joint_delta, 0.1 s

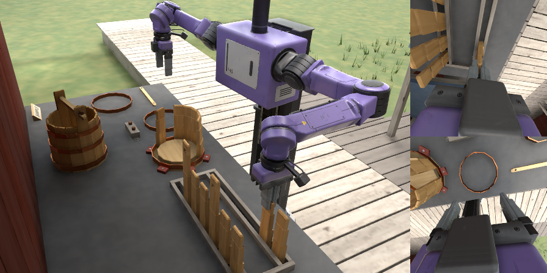R joints 136 77 67 138 -25 -121 111, 330 -249 1053, 0 0 -100, -16 -99 0, 94. L joints 147 83 32 93 -50 -107 -58, 453 521 958, 0 0 -100, -99 15 0, 8. Torso joints 730. Base. Camera 1002 1007 1595, -49 -70 -52, -82 57 1

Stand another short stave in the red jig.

L502499501499504495502492 B500500500
